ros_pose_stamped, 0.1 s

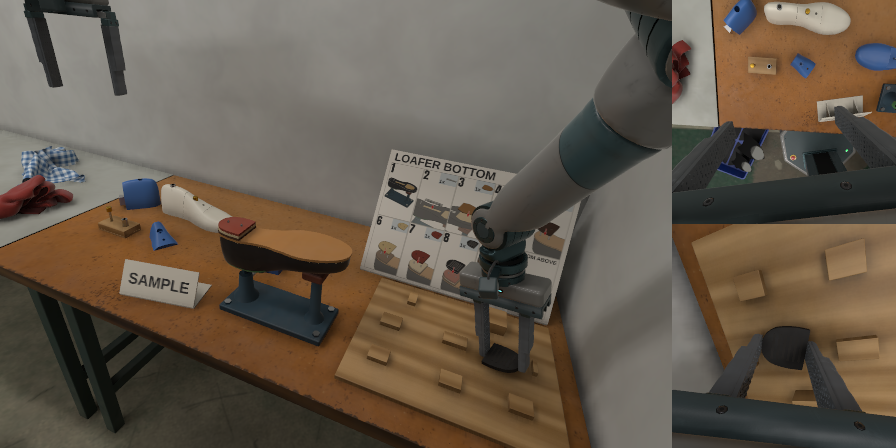R 386 -675 34, -6 -28 -96, 55 79 -27, 56. L 547 179 376, 0 0 -100, 0 -100 0, 128. Base. Camera -114 -413 521, 87 10 -48, 16 -98 9
right_pose: {position: {x: 0.3864, y: -0.6748, z: 0.0339}, orientation: {x: 0.290, y: 0.946, z: -0.144, w: 0.010}}
right_gripper: {position: 0.0558}
left_pose: {position: {x: 0.5474, y: 0.1787, z: 0.3760}, orientation: {x: -1.000, y: -0.001, z: 0.001, w: 0.000}}
left_gripper: {position: 0.1280}
base: {forward: 0.0000, left: 0.0000, turn_left: 0.000}

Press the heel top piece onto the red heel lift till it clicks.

right_pose: {position: {x: 0.3865, y: -0.6716, z: 0.0454}, orientation: {x: 0.290, y: 0.946, z: -0.145, w: 0.011}}
right_gripper: {position: 0.0460}
left_pose: {position: {x: 0.5473, y: 0.1788, z: 0.3760}, orientation: {x: -1.000, y: -0.001, z: 0.001, w: -0.001}}
base: {forward: 0.0000, left: -0.0001, turn_left: 0.000}
